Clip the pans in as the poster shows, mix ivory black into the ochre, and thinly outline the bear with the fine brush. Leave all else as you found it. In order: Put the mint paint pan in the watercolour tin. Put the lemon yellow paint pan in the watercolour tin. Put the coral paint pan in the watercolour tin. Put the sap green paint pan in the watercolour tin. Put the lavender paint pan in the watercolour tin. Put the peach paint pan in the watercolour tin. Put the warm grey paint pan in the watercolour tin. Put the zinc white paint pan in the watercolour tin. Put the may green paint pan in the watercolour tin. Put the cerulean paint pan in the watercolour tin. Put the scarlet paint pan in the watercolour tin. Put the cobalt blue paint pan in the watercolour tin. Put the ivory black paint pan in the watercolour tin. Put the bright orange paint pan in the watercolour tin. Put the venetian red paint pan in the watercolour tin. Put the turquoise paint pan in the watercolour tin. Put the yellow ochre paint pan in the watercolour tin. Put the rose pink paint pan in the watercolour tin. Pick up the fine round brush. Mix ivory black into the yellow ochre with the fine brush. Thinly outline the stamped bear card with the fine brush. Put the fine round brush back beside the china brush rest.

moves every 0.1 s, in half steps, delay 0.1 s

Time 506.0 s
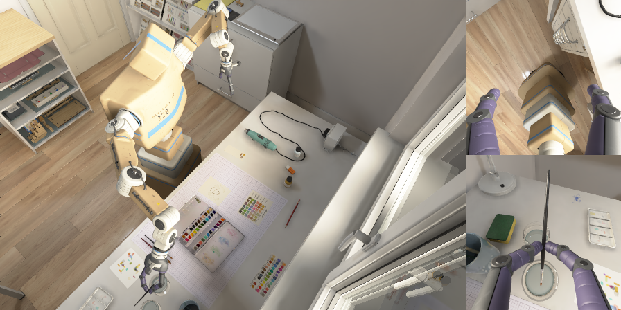C557 R430812298471566431407499537002t500491646i500509646e414752384 L500807572500600500546500411126t500575646i500426647e488728624

R511554528e496528495
R511546534e498518494
R509526527
R502514516
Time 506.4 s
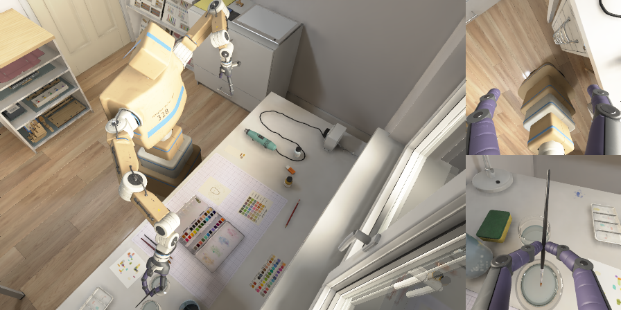C557 R431822300471564429407500538002t500491646i500509646e413759383 L500807572500600500546500411126t500575646i500426647e488728624

R501504508
R501500504
hold
hold
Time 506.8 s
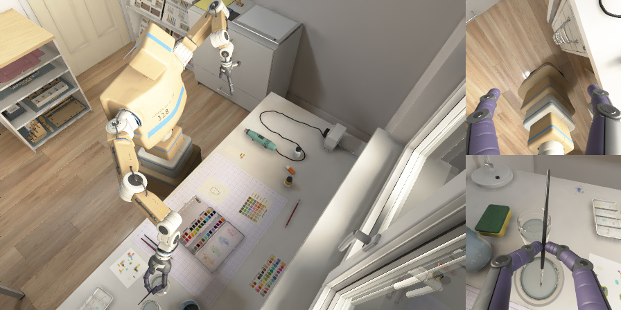C557 R431825302471564429407500538002t500491646i500509646e413760383 L500807572500600500546500411126t500575646i500426647e488728624

hold
R497496503499500498500
hold
hold
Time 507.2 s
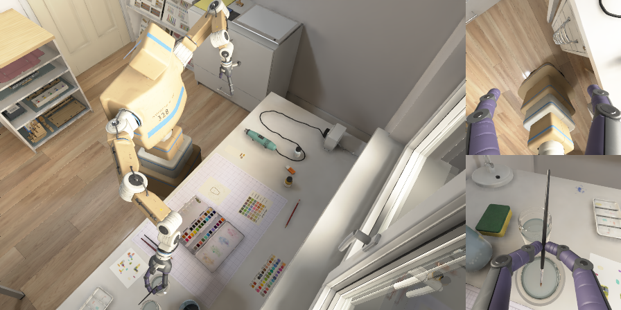C557 R432825302471564429407500538002t500491646i500509646e413759383 L500807572500600500546500411126t500575646i500426647e488728624

R499496503
hold
R498494501
R493478492
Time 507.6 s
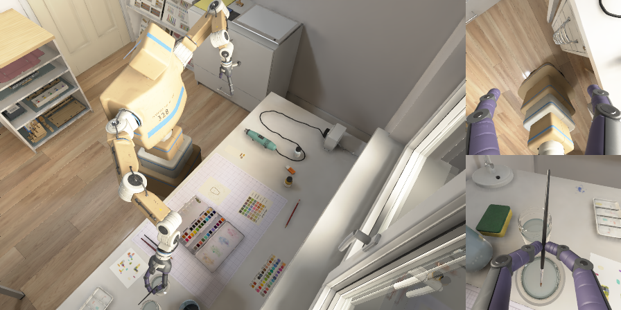C557 R432825302471564429407500538002t500491646i500509646e413759383 L500807572500600500546500411126t500575646i500426647e488728624

R487460479
R484442470
R486434471499500498500
R489446494501508491500
